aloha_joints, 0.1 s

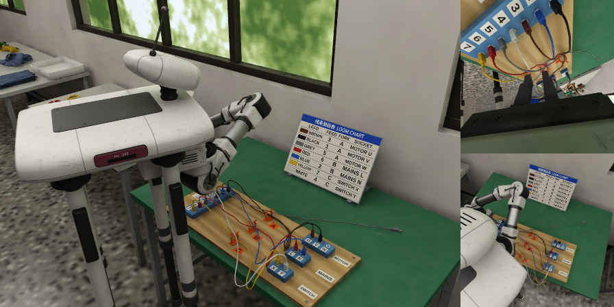R joints -21 115 -108 123 -60 100 41, 379 261 170, 23 -61 -75, 97 12 20, 21. Torso joints 674. Base. Camera -97 -1136 1080, 33 82 -48, 92 -40 -5
[-0.366, 2.006, -1.878, 2.139, -1.044, 1.754, 0.708, 0.19, 0.674, 0.000, 0.000, 0.000]

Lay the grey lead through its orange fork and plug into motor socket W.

[-0.199, 2.024, -1.813, 2.195, -1.100, 1.792, 0.796, 0.19, 0.674, 0.000, 0.000, 0.000]
